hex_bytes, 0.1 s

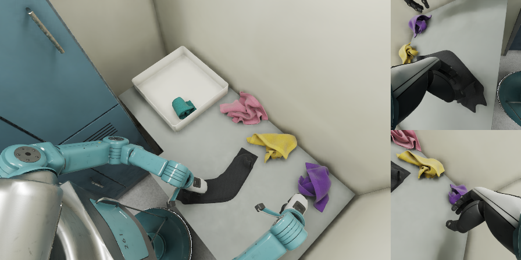R 266 836 88, 0 100 0, 77 0 64, 29, tips 15 25 124, 21 69 125, 4 69 125. L -77 889 156, -33 94 -1, -94 -34 -1, 29, tips 14 -25 125, 23 -69 128, 2 -69 127. Base. Camera 1744, -6 90 43, 100 7 0

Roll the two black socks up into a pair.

800800800800800800B1F8008008008008008008008008007FA81380484B7FD80069F8008008008008008007FE7C07FA800800800
